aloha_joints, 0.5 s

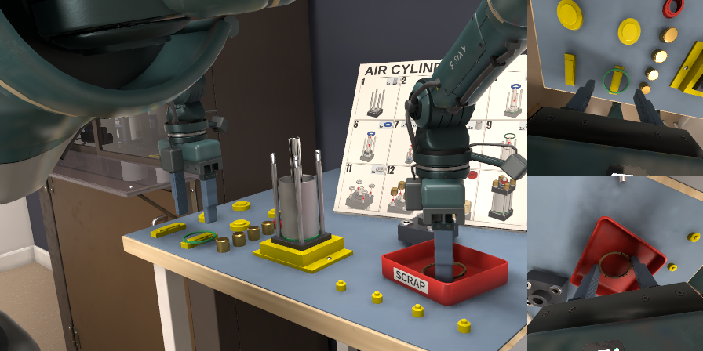R joints 96 32 -125 89 -84 59 -67, 491 -182 22, 1 0 -100, -86 -51 0, 56. L joints 81 54 -99 117 -103 78 -114, 387 211 56, 0 1 -100, 1 -100 -1, 70. Torso joints 414. Base. Camera -113 -530 310, 65 73 -22, 73 -68 -8
[1.407, 0.936, -1.730, 2.043, -1.800, 1.366, -1.989, 0.64, 1.674, 0.554, -2.175, 1.555, -1.466, 1.022, -1.163, 0.51, 0.414, 0.000, 0.000, 0.000]

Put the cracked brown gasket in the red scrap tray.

[1.411, 0.937, -1.728, 2.045, -1.796, 1.370, -1.990, 0.64, 1.664, 0.552, -2.174, 1.549, -1.474, 1.018, -1.162, 0.64, 0.412, 0.000, 0.000, 0.000]
